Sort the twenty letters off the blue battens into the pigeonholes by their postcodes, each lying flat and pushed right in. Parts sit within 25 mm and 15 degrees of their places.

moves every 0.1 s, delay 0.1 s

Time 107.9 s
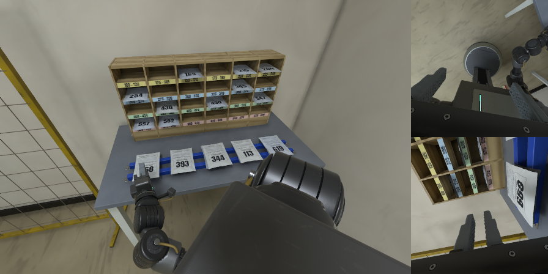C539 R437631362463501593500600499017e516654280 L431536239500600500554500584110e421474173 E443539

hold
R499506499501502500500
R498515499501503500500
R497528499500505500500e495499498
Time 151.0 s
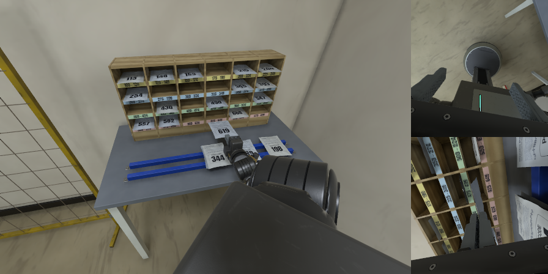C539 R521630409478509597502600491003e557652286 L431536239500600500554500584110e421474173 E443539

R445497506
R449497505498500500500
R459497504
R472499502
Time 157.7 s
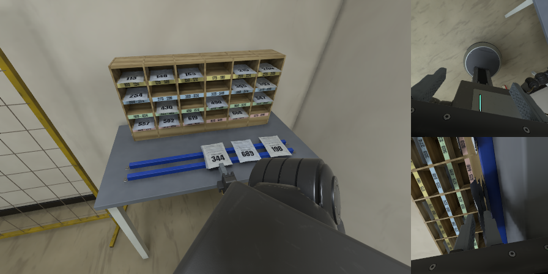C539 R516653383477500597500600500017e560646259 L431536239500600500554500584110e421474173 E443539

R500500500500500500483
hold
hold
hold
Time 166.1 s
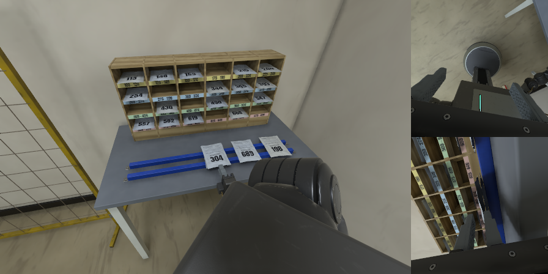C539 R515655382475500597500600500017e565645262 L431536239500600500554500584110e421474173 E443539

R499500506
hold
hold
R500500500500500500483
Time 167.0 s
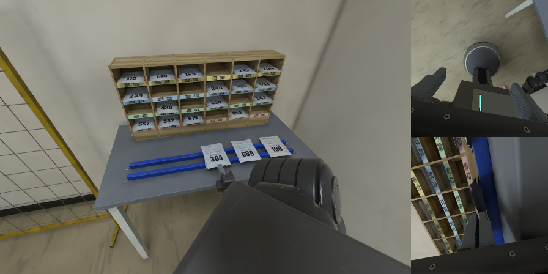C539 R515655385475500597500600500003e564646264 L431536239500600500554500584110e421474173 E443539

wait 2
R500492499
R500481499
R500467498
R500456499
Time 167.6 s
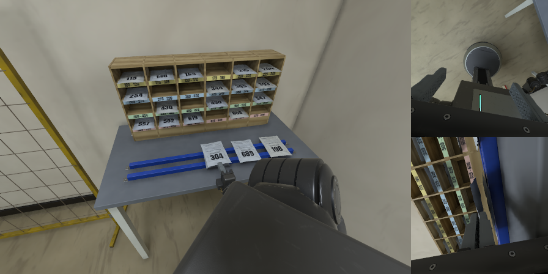C539 R515650384475500597500600500003e565646264 L431536239500600500554500584110e421474173 E443539

R496450503501500500500
R490449510502500501500
R483453519503501501500
R479457526504501501500
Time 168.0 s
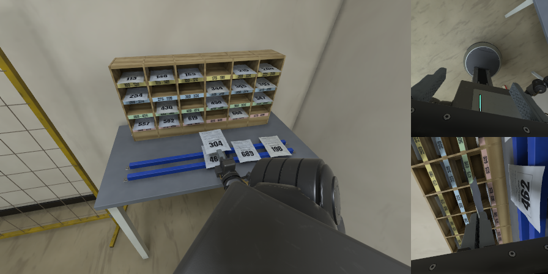C539 R512631387475499597500600501003e565646268 L431536239500600500554500584110e421474174 E443539

R476460528504501501500
R475460529504501501500
R476461528503501501500
R476461529503501501500
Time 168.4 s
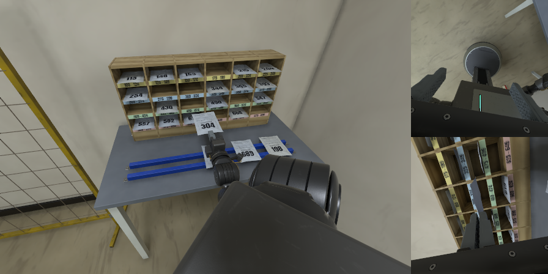C539 R502614398477494597498600506003e551653284 L431536239500600500554500584110e421474173 E443539

R476462528504500500500
R477464526504500500500
R483472520
R488481513501501501500
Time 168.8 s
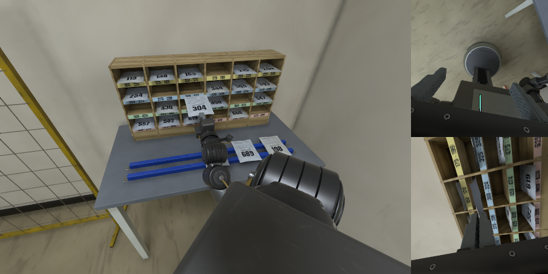C539 R493599410478489597498599511003e535654303 L431536239500600500554500584110e421474173 E443539

R494489506
R498496502501500500500
hold
hold
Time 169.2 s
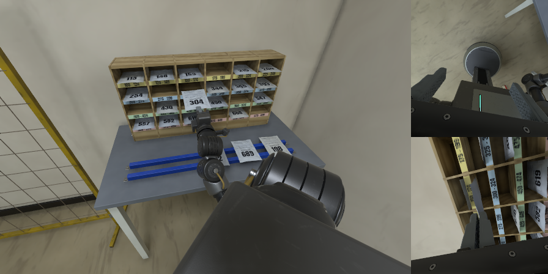C539 R490595412478488597498599512003e528653308 L431536239500600500554500584110e421474173 E443539

hold
R499499506499500500500
R497498515497500500500
R494496529496500499500
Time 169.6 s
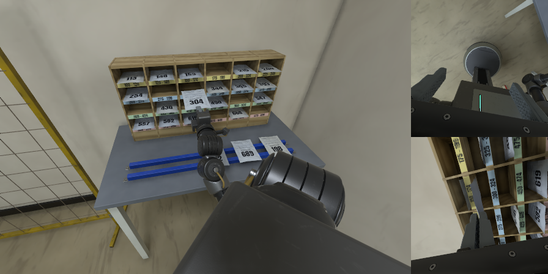C539 R490595414478489597498599511003e529653309 L431536239500600500554500584110e421474174 E443539

R492496539495500499500
R491496546494500499500
R490498548494500499500
R490502546495500499500e497482537
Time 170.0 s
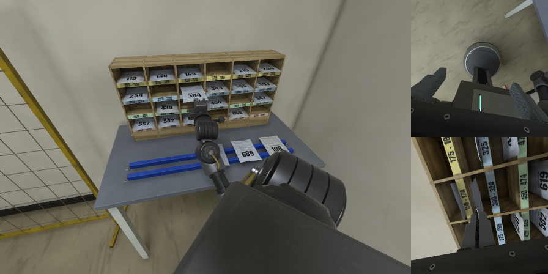C539 R487594430478496598499600504003e525648323 L431536239500600500554500584110e421474173 E443539

R490506543
R491510539
R492511535
R494508525
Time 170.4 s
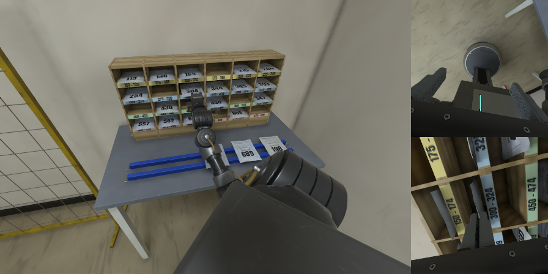C539 R483597448478500598500600500003e523641336 L431536239500600500554500584110e421474173 E443539

R496504515499499500514
R498501507
R500499502500500500500
hold
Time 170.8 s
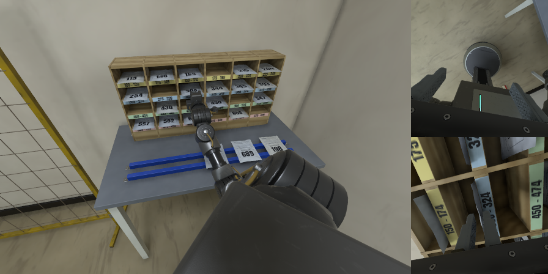C539 R481598454478500598500600500017e522638341 L431536239500600500554500584110e421474173 E443539

hold
hold
R501500491
R504501481
R509504467
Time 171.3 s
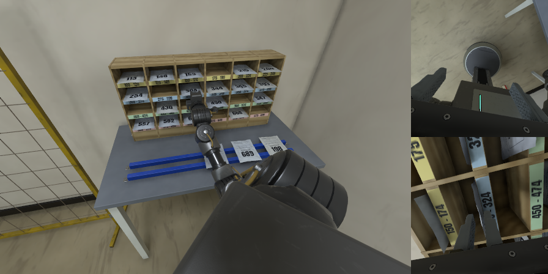C539 R481598453478500598500600500017e522639340 L431536239500600500554500584110e421474173 E443539

R514507458
R519514454
R522520455e527520458
R524524456
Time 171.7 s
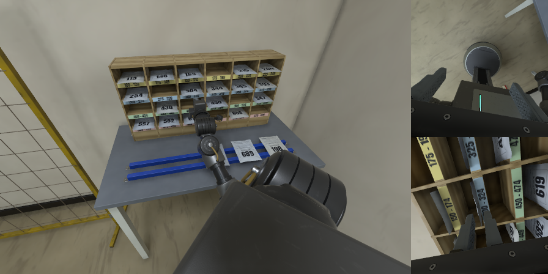C539 R487601437478500598500600500017e527646328 L431536239500600500554500584110e421474173 E443539

R524524456
R524524456
R524524456
R524524456
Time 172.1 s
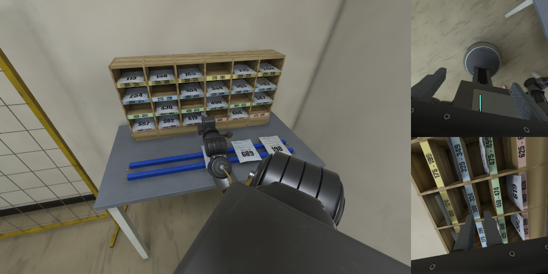C539 R496611419478500597500600500017e539652308 L431536239500600500554500584110e421474173 E443539

R524524455
R524524455
R524524456
R523523457
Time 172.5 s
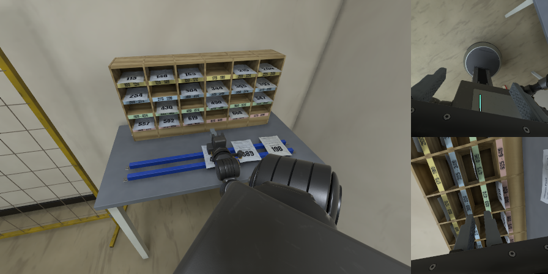C539 R506621401478500598500600500017e552653285 L431536239500600500554500584110e421474173 E443539

R522522460
R517517469
R511512479
R505506490
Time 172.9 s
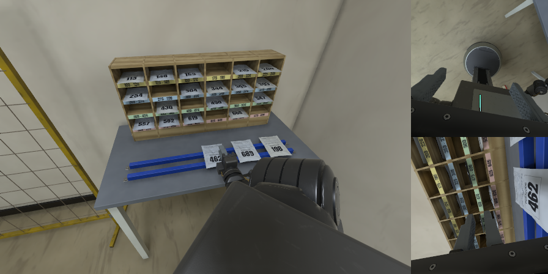C539 R515629385478500598500600500017e561647264 L431536239500600500554500584110e421474174 E443539

R502503497
hold
hold
hold
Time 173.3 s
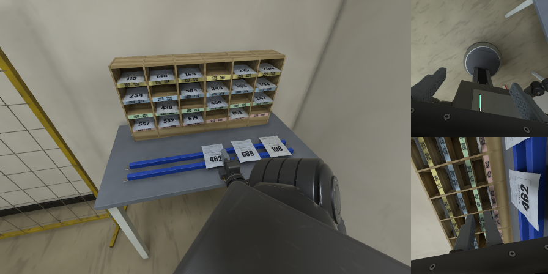C539 R517631382478500598500600500017e563645260 L431536239500600500554500584110e421474173 E443539

R499507500
R498516500500501500500
R496530500
R495540499500502500500
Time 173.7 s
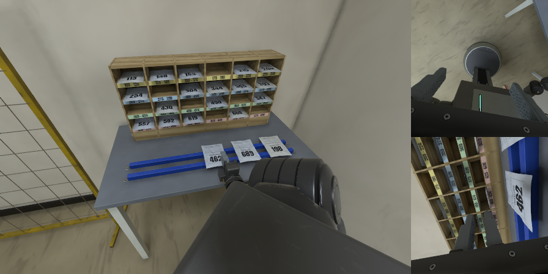C539 R516635382479500598500600500017e562645260 L431536239500600500554500584110e421474173 E443539

R494547499500503500500
R494546500
R495535506500502500500
R496521512
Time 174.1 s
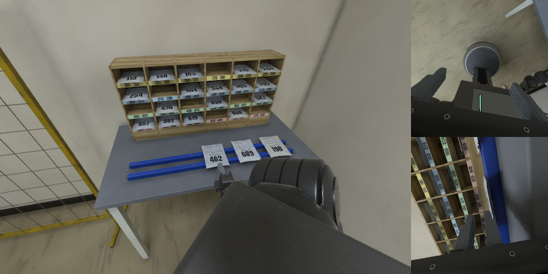C539 R514654382482500598500600500017e556647258 L431536239500600500554500584110e421474173 E443539

R497510513
R498503510
R499500506
R500499502
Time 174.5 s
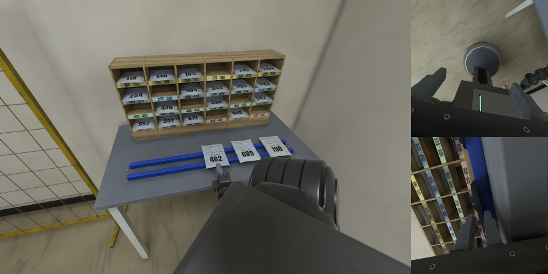C539 R513658386483500598500600500017e553649262 L431536239500600500554500584110e421474173 E443539

hold
R500500500500500500483
R500500500
hold
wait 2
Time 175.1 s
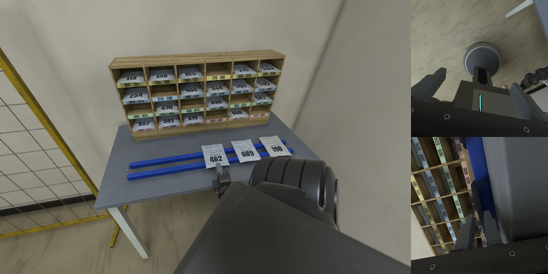C539 R513657387483500598500600500015e553649263 L431536239500600500554500584110e421474173 E443539

hold
hold
hold
R500492500
R500482499
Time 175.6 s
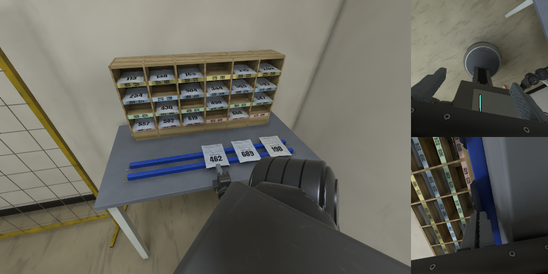C539 R513657387483500598500600500003e553649263 L431536239500600500554500584110e421474173 E443539

R500468498
R500456499
R496450504
R491450510
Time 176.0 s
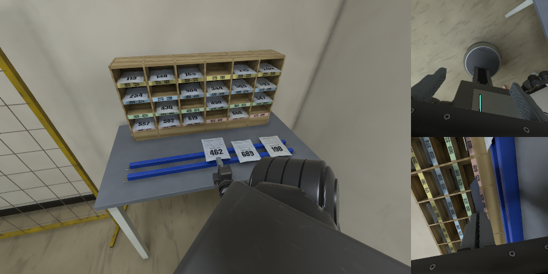C539 R513643387483500598500600500003e554649262 L431536239500600500554500584110e421474174 E443539

R482457520501499500500
R475465529501498500500
R471469534500498500500
R471471534500498500500
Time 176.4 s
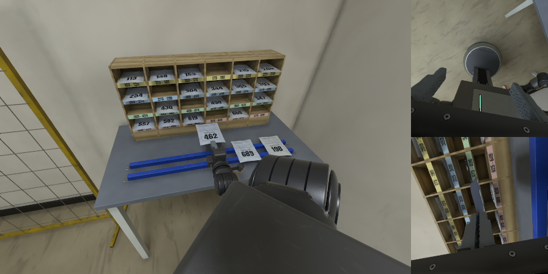C539 R505626396481500598500600500003e547653274 L431536239500600500554500584110e421474173 E443539

R471472534
R473473532500498500500
R479479524
R486486516
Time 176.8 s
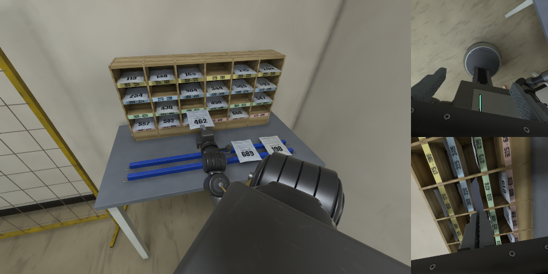C539 R493615409479500598500600500003e534655294 L431536239500600500554500584110e421474173 E443539

R493493508
hold
R500499499
hold
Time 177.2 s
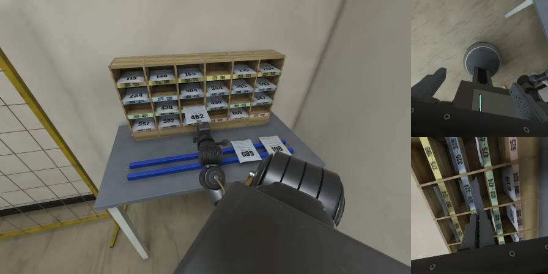C539 R490613412478500598500600500003e529654300 L431536239500600500554500584110e421474173 E443539

hold
R499501507
R497501516
R494501529
